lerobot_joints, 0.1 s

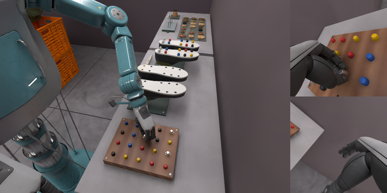R joints 29 35 -29 137 24 -107 46, 407 -196 240, 0 0 -100, 100 0 0, 96, tips 15 -12 123, 21 106 124, 4 106 125. L joints 63 36 -99 86 35 -32 47, 490 135 19, 0 0 -100, -84 54 0, 9, tips 15 -35 124, 24 -60 125, 6 -57 125. Torso joints 401. Base. Camera 627 -218 586, -26 68 -68, 94 34 -1
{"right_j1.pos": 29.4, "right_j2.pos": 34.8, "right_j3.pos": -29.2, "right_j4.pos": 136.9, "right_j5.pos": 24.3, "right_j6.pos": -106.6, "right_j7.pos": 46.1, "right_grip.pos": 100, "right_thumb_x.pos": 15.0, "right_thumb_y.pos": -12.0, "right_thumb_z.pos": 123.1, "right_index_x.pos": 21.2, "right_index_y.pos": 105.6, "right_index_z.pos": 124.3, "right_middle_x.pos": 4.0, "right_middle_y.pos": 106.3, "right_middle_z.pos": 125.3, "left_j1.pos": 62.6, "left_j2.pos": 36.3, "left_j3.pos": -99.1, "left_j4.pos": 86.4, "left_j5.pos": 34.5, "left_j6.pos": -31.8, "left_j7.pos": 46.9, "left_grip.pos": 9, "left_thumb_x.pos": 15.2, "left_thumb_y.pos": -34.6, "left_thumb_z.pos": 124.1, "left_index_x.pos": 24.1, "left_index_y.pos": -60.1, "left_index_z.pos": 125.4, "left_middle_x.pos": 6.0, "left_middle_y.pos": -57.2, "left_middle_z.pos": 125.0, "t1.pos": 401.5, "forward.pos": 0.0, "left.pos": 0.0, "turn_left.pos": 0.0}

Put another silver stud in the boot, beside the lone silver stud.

{"right_j1.pos": 29.4, "right_j2.pos": 34.8, "right_j3.pos": -29.2, "right_j4.pos": 136.9, "right_j5.pos": 24.3, "right_j6.pos": -106.6, "right_j7.pos": 46.1, "right_grip.pos": 100, "right_thumb_x.pos": 15.0, "right_thumb_y.pos": -12.0, "right_thumb_z.pos": 123.1, "right_index_x.pos": 21.2, "right_index_y.pos": 105.6, "right_index_z.pos": 124.3, "right_middle_x.pos": 4.0, "right_middle_y.pos": 106.3, "right_middle_z.pos": 125.3, "left_j1.pos": 63.0, "left_j2.pos": 36.6, "left_j3.pos": -99.0, "left_j4.pos": 87.1, "left_j5.pos": 34.9, "left_j6.pos": -32.3, "left_j7.pos": 46.8, "left_grip.pos": 0, "left_thumb_x.pos": 16.4, "left_thumb_y.pos": -46.6, "left_thumb_z.pos": 120.2, "left_index_x.pos": 23.0, "left_index_y.pos": -53.0, "left_index_z.pos": 123.4, "left_middle_x.pos": 6.2, "left_middle_y.pos": -51.7, "left_middle_z.pos": 123.2, "t1.pos": 401.5, "forward.pos": 0.0, "left.pos": 0.0, "turn_left.pos": 0.0}
